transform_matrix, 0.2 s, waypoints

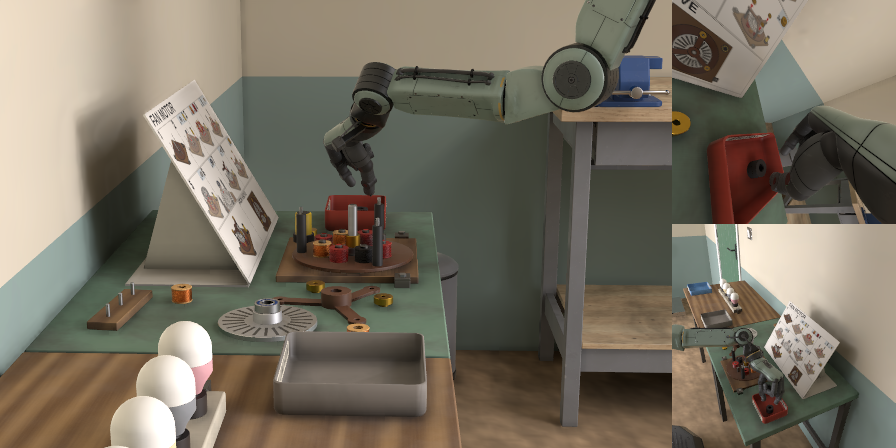R 562 -371 75, -25 -36 -90, 62 -77 14, 18, tips 19 30 148, 20 83 150, 8 52 90, -13 49 79. Base. Camera 529 1663 511, 4 -97 -25, -100 -4 -1
matrix: 0.742 0.622 -0.250 0.562 0.523 -0.771 -0.364 -0.371 -0.419 0.139 -0.897 0.075; gripper: 0.018; thumb: 0.019 0.030 0.148; index: 0.020 0.083 0.150; middle: 0.008 0.052 0.090; ring: -0.013 0.049 0.079
base: 0.000 0.000 0.000

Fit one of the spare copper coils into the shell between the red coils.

matrix: 0.737 0.629 -0.247 0.563 0.530 -0.765 -0.366 -0.369 -0.419 0.139 -0.897 0.097; gripper: 0.022; thumb: 0.019 0.027 0.148; index: 0.019 0.085 0.150
